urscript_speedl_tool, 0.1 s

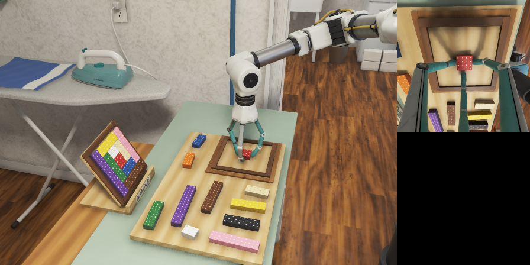R 125 757 1036, 1 100 0, 67 -1 -74, 38, tips 0 -26 200, 25 15 200, -18 10 198. Base. Camera 801, -2 54 84, 100 4 0

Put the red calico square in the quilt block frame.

speedl(in_tool([0.000, 0.000, 0.000, 0.00, 0.00, 0.00]), a=5)
rq_move(203)
set_thumb([0.000, -0.010, 0.010])
set_index([0.030, 0.030, 0.020])
set_middle([0.000, 0.000, 0.000])
set_base([0.000, 0.000, 0.00])
